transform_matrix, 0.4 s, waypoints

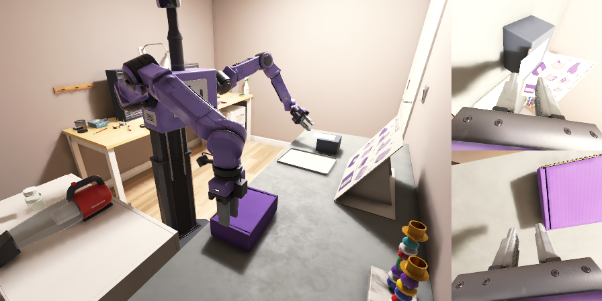R 648 -288 145, 0 0 -100, -23 97 0, 30. L 414 639 110, 86 -25 -45, 49 10 87, 30. Base. Camera 977 -611 535, -66 64 -41, 70 71 -2
right matrix: -0.974 -0.227 -0.002 0.648 -0.227 0.974 -0.005 -0.288 0.003 -0.004 -1.000 0.145; gripper: 0.030
left matrix: 0.172 0.489 0.855 0.414 0.962 0.104 -0.252 0.639 -0.212 0.866 -0.453 0.110; gripper: 0.030
base: 0.000 0.000 0.000

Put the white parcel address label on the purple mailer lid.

left matrix: 0.228 0.214 0.950 0.433 0.970 0.040 -0.242 0.624 -0.090 0.976 -0.198 0.078
